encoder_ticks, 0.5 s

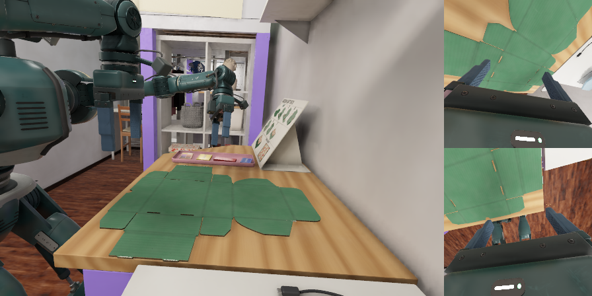R joints 116 44 -92 111 -66 98 -111, 385 -158 188, 0 0 -100, 0 -100 0, 110. L joints 101 34 -92 72 -63 82 -124, 558 134 142, -1 -43 -91, 31 -86 40, 110. Torso joints 265. Base. Camera 590 -614 285, -3 97 -23, 100 4 5
3371,2545,1006,3316,1296,3167,789,110,3196,2440,1007,2863,1336,2984,632,110,265,0,0,2048

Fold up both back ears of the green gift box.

3371,2545,1006,3317,1296,3166,789,110,3222,2410,987,2820,1181,3128,448,110,265,0,0,2048
